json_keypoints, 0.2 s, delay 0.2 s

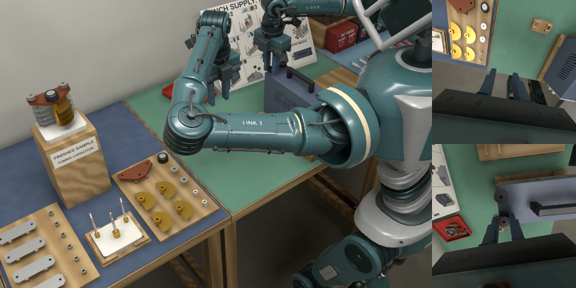R 488 24 191, -1 1 -100, -99 -13 1, 22. L 373 298 271, 0 0 -100, 0 -100 0, 34. Base. Camera -459 839 1001, 63 -40 -67, -57 -82 -4
{"right": {"points": [489.8, 22.9, 311.4, 509.1, 27.0, 191.2, 467.3, 21.4, 191.7]}, "left": {"points": [372.7, 298.3, 391.0, 372.9, 271.5, 271.0, 372.8, 325.3, 271.0]}, "base": [0.0, 0.0, 0.000]}

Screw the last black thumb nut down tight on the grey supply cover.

{"right": {"points": [488.6, 22.0, 311.5, 504.8, 15.7, 191.3, 471.4, 32.4, 191.8]}}
